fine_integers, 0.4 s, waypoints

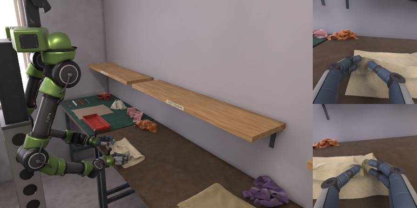R 401 -121 817, 98 3 -18, 3 -100 0, 19, tips 0 -20 144, 12 16 146, -12 16 146. L 421 118 815, 97 -14 -18, -14 -99 0, 19, tips 0 16 145, 12 -16 147, -12 -24 146. Base. Camera -158 -1298 1607, 52 78 -33, 83 -56 0
40148,-12130,81691,-23973,-353,-20017,1926,0,-2021,14442,1152,1643,14607,-1151,1587,14592,42073,11784,81488,23379,-1674,19574,1893,0,1575,14506,1152,-1634,14686,-1151,-2421,14614,0,0,0

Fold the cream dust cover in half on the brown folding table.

35202,-12275,85014,-26870,368,-16542,4479,0,-3165,14519,1152,3098,14650,-1151,3068,14650,37183,12064,84803,26301,-1114,16251,4538,0,3185,14546,1151,-3042,14687,-1152,-3008,14695,18,1,0
